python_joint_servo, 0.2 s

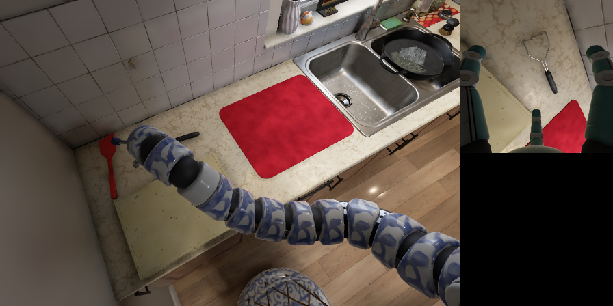R joints -1 20 -31 15 -52 -35 87, 840 220 171, 50 0 -87, 43 -87 25, 142, tips 0 -82 147, 71 41 147, -71 41 147. Torso joints 608. Camera 335 182 916, 41 -23 -88, -49 -87 0
arm.servo_j([-0.015, 0.350, -0.539, 0.266, -0.909, -0.606, 1.514])
arm.gripper.move(0.142)
arm.move_thumb(0.000, -0.082, 0.147)
arm.move_index(0.071, 0.041, 0.147)
arm.move_middle(-0.071, 0.041, 0.147)
torso.move(0.608)

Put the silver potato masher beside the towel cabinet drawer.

arm.servo_j([-0.015, 0.349, -0.540, 0.266, -0.912, -0.605, 1.513])
torso.move(0.583)
